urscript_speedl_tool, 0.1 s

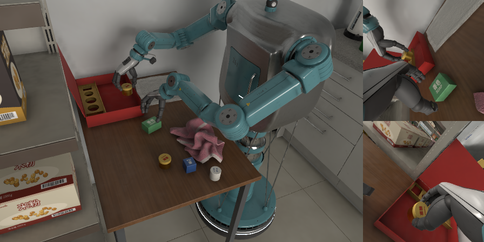R -219 695 1083, 0 100 0, -92 0 -40, 41, tips 15 17 124, 21 73 125, 4 74 126. L -98 744 946, -25 94 -24, 67 -1 -74, 68, tips 15 -5 124, 21 -88 125, 4 -89 125. Base. Camera 827, 3 63 77, 100 -4 0

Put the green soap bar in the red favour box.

speedl(in_tool([0.000, 0.000, 0.000, 0.00, 0.00, 0.00]), a=5) # right
rq_move(184) # right
set_thumb([0.000, 0.000, 0.000]) # right
set_index([0.000, 0.000, 0.000]) # right
set_middle([0.000, 0.000, 0.000]) # right
speedl(in_tool([0.015, -0.008, 0.014, 0.00, 0.00, 0.00]), a=5) # left
rq_move(74) # left
set_thumb([0.000, 0.000, 0.000]) # left
set_index([0.000, 0.000, 0.000]) # left
set_middle([0.000, 0.000, 0.000]) # left
set_base([0.000, 0.000, 0.00])
